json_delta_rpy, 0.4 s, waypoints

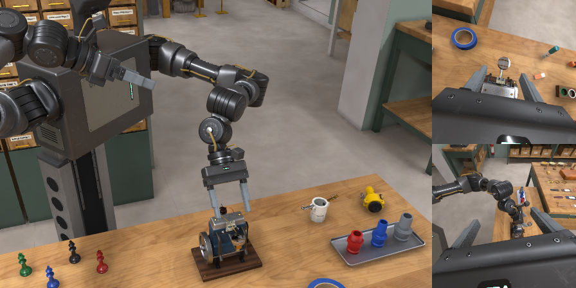R 377 -130 533, 51 70 -50, 86 -48 20, 110. L 604 -76 210, 53 -41 -74, -62 -79 0, 70. Camera 1009 -788 927, -46 71 -53, 84 55 1

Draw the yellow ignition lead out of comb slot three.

{"right": {"position": {"x": 0.2, "y": -0.1, "z": 0.0}}, "left": {"position": {"x": 11.7, "y": -5.9, "z": -46.0}, "rotation": {"roll": 0.1, "pitch": 0.1, "yaw": 0.3}, "grip": 0.13}}
